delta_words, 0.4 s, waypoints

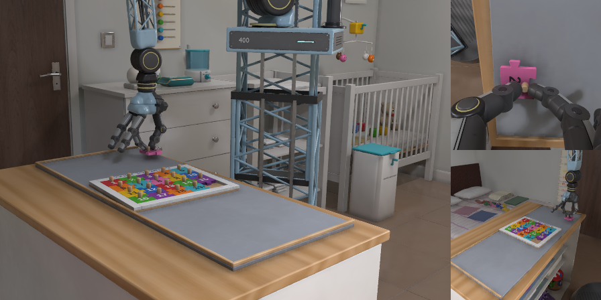R -253 420 1800, 0 100 0, -75 -1 -66, 6, tips 0 -17 175, 30 117 164, 0 12 178, -30 116 164. Base. Camera 480, 0 24 97, 100 -1 0

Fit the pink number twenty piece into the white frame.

R right 48 up 33 near 67 cw 20 close 6t500507498i500490507m500489496r500487509 B500500500
